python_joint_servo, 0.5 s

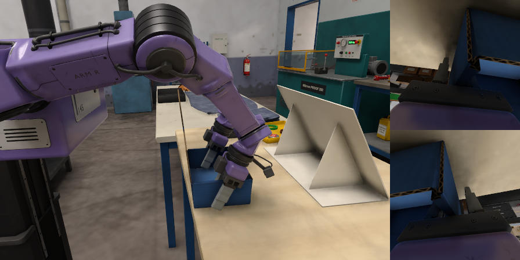R joints 106 8 37 77 -11 -81 -122, 457 -97 24, -45 0 -89, 1 -100 0, 46. L joints 98 22 51 81 -26 -90 -111, 452 132 24, -46 0 -89, 1 -100 0, 31. Torso joints 829. Base. Camera 372 -675 413, 6 95 -31, 100 -7 -4
right.servo_j([1.846, 0.142, 0.639, 1.339, -0.186, -1.416, -2.121])
right.gripper.move(0.046)
left.servo_j([1.718, 0.387, 0.887, 1.407, -0.450, -1.570, -1.939])
left.gripper.move(0.031)
torso.move(0.829)
base.move(0.000, 0.000, 0.000)

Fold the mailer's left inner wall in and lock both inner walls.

right.servo_j([1.804, 0.064, 0.616, 1.223, -0.039, -1.642, -2.003])
right.gripper.move(0.050)
left.servo_j([1.674, 0.232, 0.813, 1.217, -0.199, -1.862, -1.800])
left.gripper.move(0.050)
